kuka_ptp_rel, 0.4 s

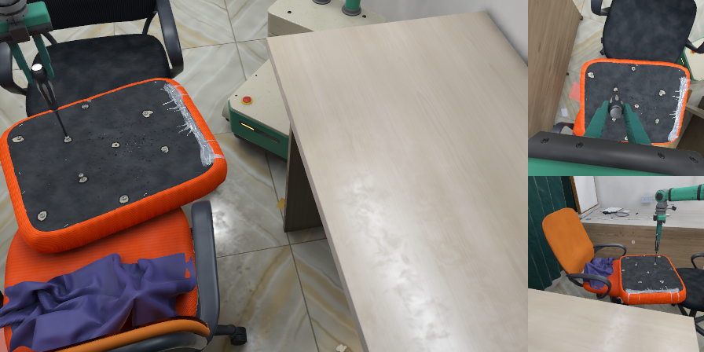R joints 39 85 -97 56 89 -82 142, 797 -163 869, 0 0 -100, -83 56 0, 35. Camera 1284 775 1684, -51 -33 -79, -55 83 1

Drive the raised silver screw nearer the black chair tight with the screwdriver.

PTP_REL {A1 0.24, A2 0.57, A3 -0.03, A4 0.47, A5 0.49, A6 -0.16, A7 -48.30}
GRIP(25.6)
